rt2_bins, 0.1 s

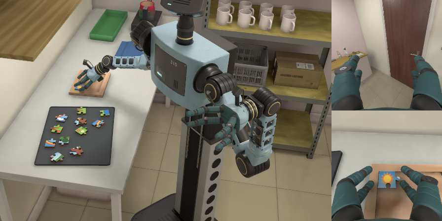R 158 -705 50, 58 -50 -65, -65 -76 0, 59, tips 19 -38 131, 19 38 131, -19 38 131, -19 -37 131. L 360 469 628, 99 -8 -7, -9 -99 -12, 112, tips 19 66 131, 19 -66 131, -19 -66 131, -19 66 131. Base. Camera 1016 1119 1381, -50 -62 -60, -80 60 4

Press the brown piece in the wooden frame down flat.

0 125 122 129 126 131 128 119 128 128 128 128 128 128 128 128 128 128 128 128 128 128 128 128 128 128 0 128 128 128 128 128 128 128 128 128 128 128 128 128 128 128
